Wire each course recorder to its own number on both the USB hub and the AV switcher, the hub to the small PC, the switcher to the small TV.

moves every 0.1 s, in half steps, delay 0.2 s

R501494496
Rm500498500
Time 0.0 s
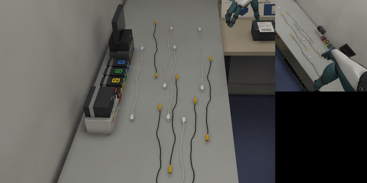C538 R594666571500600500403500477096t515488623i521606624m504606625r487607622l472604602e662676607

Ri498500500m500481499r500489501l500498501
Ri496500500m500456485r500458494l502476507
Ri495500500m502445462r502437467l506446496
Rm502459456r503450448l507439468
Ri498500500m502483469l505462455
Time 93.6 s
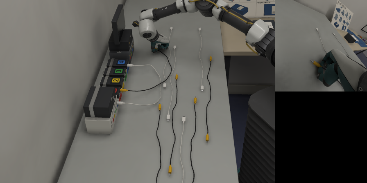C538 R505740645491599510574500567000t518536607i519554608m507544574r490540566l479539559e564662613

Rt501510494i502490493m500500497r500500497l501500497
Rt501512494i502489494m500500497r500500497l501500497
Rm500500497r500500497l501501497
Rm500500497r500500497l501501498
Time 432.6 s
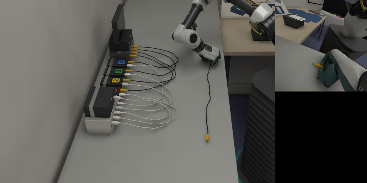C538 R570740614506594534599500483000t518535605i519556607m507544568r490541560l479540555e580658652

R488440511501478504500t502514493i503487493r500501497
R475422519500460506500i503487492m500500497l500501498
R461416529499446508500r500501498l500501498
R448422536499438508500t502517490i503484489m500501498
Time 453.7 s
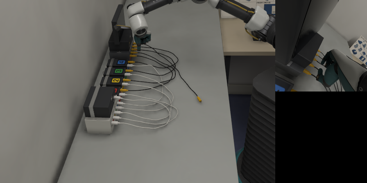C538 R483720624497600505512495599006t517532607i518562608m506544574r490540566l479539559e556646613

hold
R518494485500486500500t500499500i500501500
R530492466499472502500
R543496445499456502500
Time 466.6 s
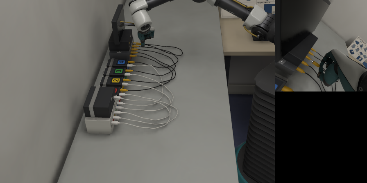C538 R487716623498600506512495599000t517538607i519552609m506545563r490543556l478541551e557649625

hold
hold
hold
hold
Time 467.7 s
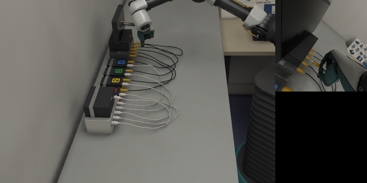C538 R487716623498600506512495599000t517538607i519552609m506545563r490543556l478541551e557649625

R489494507
R494496504500498500500
R497496501
R497496501
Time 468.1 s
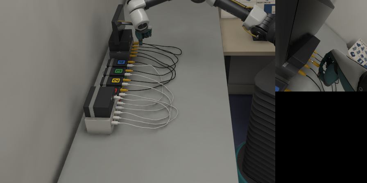C538 R484715625499600505509495600000t517538607i519552609m506545563r490543556l478541551e556649623

R497494501
R497496501
R498496499
R496496499
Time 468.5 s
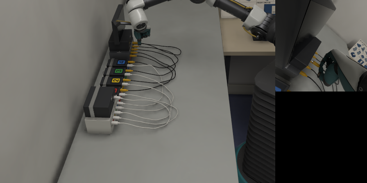C538 R483715625499600505508495600000t517538607i519552609m506545563r490543556l478541551e555649622

R496494501
hold
Rt503519487i504482486
Rt504521485i505480483
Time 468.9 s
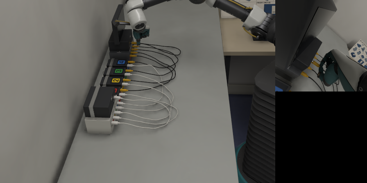C538 R482715625499600505508495600000t517538607i519552609m506545563r490543556l478541551e555649621

Rt505524482i506478480
Rt505526479i506476477
R497496501t506529475i507473473
R493496502
R491496501t506529475
R492496499
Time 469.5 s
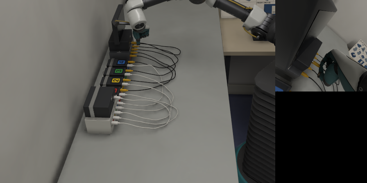C538 R481715625499600505508495600000t517539607i519553609m506545563r490543556l478541551e554650620

R491496501
R489498501
hold
R494498500
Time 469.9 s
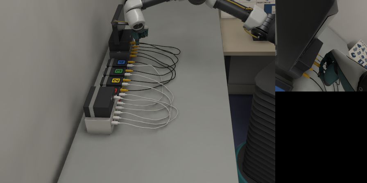C538 R480715625499600505508495600000t516540607i519553609m506545563r490543556l478541551e553650618

R494494500
R491494501
R491496501
R489496503
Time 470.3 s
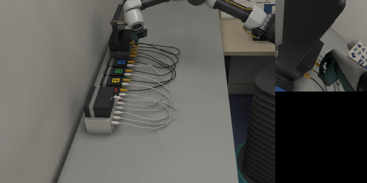C538 R479715625500600505509495600000t516540607i519553609m506545563r490543556l478541551e553650617

hold
hold
R498498499
Ri508472472
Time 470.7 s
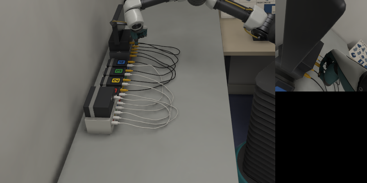C538 R479715625500600505509495600000t516540607i519553609m506545563r490543556l478541551e552650617

R502496501t505521483i506478481m500500502r500499502l501500501
R504496499t503506494i502494493m500499507r500499503l501498506
R504496499t501493501i499507498r500498508l501498505
R504496499t501491502i499509499m500499508r500499505l501498506
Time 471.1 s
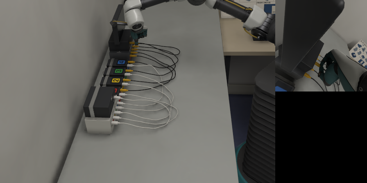C538 R479715625499600505508495600000t516540607i519553609m506545564r490543557l478541552e553650618

R506494500t501490502i498509500
R509494499t500495500i499504501m500499504r500500502l500500502
R509494499t500500499l500500501
R508490501r500500502l500500501
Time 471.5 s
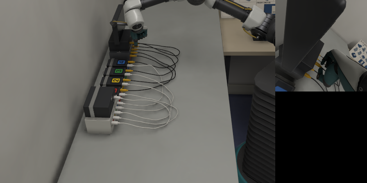C538 R479715625499600505508495600007t518531607i518563607m507544573r490541563l479539558e553650619

R508484501i500499500
R511474499r500499501
R521458499r500499501
R528448497
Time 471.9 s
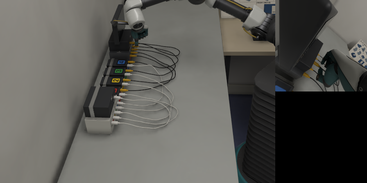C538 R480713625499600505508495600005t517532607i518562608m507543574r490541565l479539559e554649619

R526460498
hold
hold
hold
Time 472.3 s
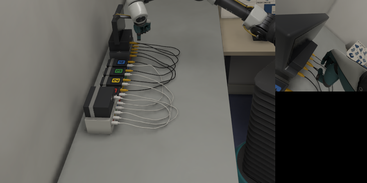C538 R484706625499600505508495600005t517532607i518562608m507543574r490540566l479539559e557646623

hold
R519488487496502507500
R535484471491508516500
R542488455483514528500
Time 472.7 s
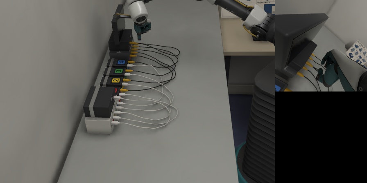C538 R485706624498600504509496600005t517532607i518562608m507543574r490540566l479539559e558646624

R539498443478518535500
R531510436477520539500
R521520433478520541500
R513530435482520543500
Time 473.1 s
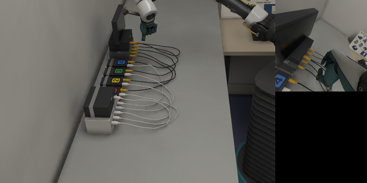C538 R491706613476597493519512598005t517532607i518562608m507543574r490540566l479539559e563647634

R508536437484520543500
R504542442486518542500
R498546447488518538500
R497544457492514531500
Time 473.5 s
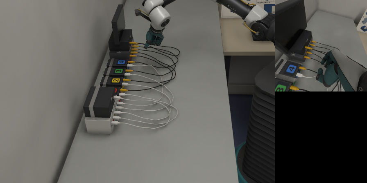C538 R491712601450586488525527593005t517532607i518562608m507543574r490540566l479539559e563650635

R498536468495510523500
R500520481
R500504494498502506500
hold
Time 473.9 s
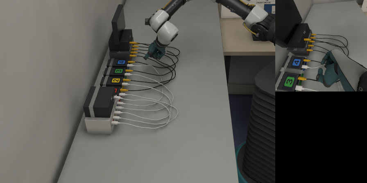C538 R489720594433574490527536589005t517532607i518562608m507543574r490540566l479539559e561646629

hold
hold
hold
hold
